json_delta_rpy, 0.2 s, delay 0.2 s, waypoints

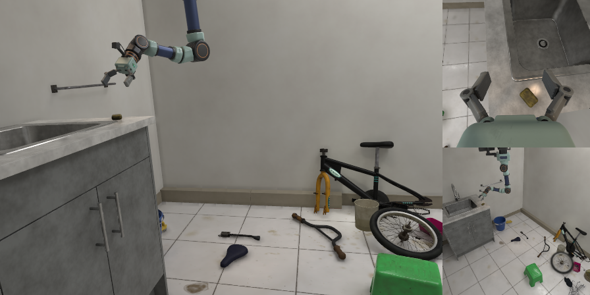R 427 38 1056, 71 26 -65, 42 -90 9, 96. Base. Camera 1031 1264 1072, -67 -71 -22, -71 70 -7

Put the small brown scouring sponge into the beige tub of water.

{"arm": {"position": {"x": 0.1, "y": 0.2, "z": 0.1}, "rotation": {"roll": 0.1, "pitch": 0.0, "yaw": 0.2}}, "base": {"forward": -5.4, "left": -48.6, "turn_left": 4.4}}
